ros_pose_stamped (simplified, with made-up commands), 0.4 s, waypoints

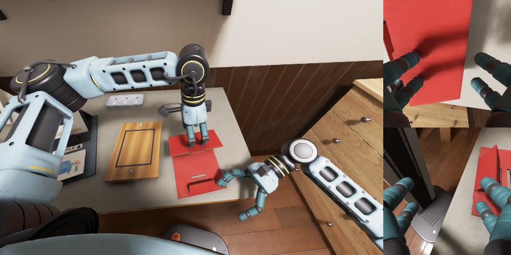R 255 -75 31, -57 65 -50, 76 65 -2, 81, tips 19 -49 131, 19 49 131, -19 48 131, -19 -48 131. L 393 73 113, -6 -3 -100, 90 44 -6, 63, tips 19 39 123, 19 -40 123, -19 -40 124, -19 40 124. Base. Head 13 50. Camera 126 17 470, 63 15 -76, 23 -97 0
right_pose: {position: {x: 0.2548, y: -0.0748, z: 0.0309}, orientation: {x: -0.369, y: -0.783, z: -0.201, w: 0.458}}
right_gripper: {position: 0.0813}
right_thumb: {thumb_x: 0.0186, thumb_y: -0.0487, thumb_z: 0.1313}
right_index: {index_x: 0.0186, index_y: 0.0488, index_z: 0.1311}
right_middle: {middle_x: -0.0186, middle_y: 0.0478, middle_z: 0.1311}
right_ring: {ring_x: -0.0186, ring_y: -0.0485, ring_z: 0.1309}
left_pose: {position: {x: 0.3928, y: 0.0732, z: 0.1129}, orientation: {x: -0.530, y: -0.847, z: 0.027, w: 0.016}}
left_gripper: {position: 0.0628}
left_thumb: {thumb_x: 0.0186, thumb_y: 0.0395, thumb_z: 0.1234}
left_index: {index_x: 0.0186, index_y: -0.0396, index_z: 0.1234}
left_middle: {middle_x: -0.0186, middle_y: -0.0398, middle_z: 0.1235}
left_ring: {ring_x: -0.0186, ring_y: 0.0403, ring_z: 0.1236}
base: {forward: 0.0000, left: 0.0000, turn_left: 0.000}
head: {pan: 0.231, tilt: 0.867}

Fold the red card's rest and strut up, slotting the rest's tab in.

right_pose: {position: {x: 0.2550, y: -0.0742, z: 0.0259}, orientation: {x: -0.377, y: -0.780, z: -0.189, w: 0.463}}
right_gripper: {position: 0.0815}
right_thumb: {thumb_x: 0.0186, thumb_y: -0.0489, thumb_z: 0.1313}
right_index: {index_x: 0.0186, index_y: 0.0483, index_z: 0.1309}
right_middle: {middle_x: -0.0186, middle_y: 0.0517, middle_z: 0.1311}
right_ring: {ring_x: -0.0186, ring_y: -0.0485, ring_z: 0.1308}
left_pose: {position: {x: 0.3680, y: 0.0609, z: 0.0658}, orientation: {x: -0.533, y: -0.846, z: 0.006, w: 0.007}}
left_gripper: {position: 0.0631}
left_thumb: {thumb_x: 0.0185, thumb_y: 0.0396, thumb_z: 0.1234}
left_index: {index_x: 0.0186, index_y: -0.0395, index_z: 0.1230}
left_middle: {middle_x: -0.0186, middle_y: -0.0399, middle_z: 0.1230}
left_ring: {ring_x: -0.0186, ring_y: 0.0404, ring_z: 0.1230}
base: {forward: -0.0001, left: 0.0000, turn_left: 0.000}
